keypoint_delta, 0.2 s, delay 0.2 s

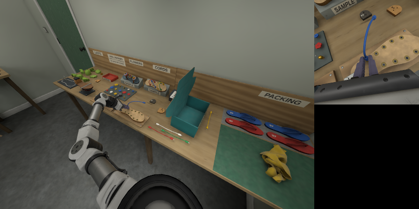R -250 604 627, 52 75 42, 63 -1 -77, 12. Base. Camera 663, 0 67 74, 100 0 0

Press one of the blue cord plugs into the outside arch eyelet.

R500507499507499492493499509
